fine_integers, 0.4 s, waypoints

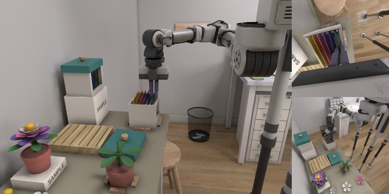R 580 -66 118, 0 2 -100, -99 -11 0, 6. Base. Camera 370 741 433, 27 -89 -36, -96 -28 -3
58022,-6611,11817,-23358,20826,170,592,0,0,0

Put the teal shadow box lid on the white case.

58089,-6563,13269,-23356,20828,168,4392,5,6,1
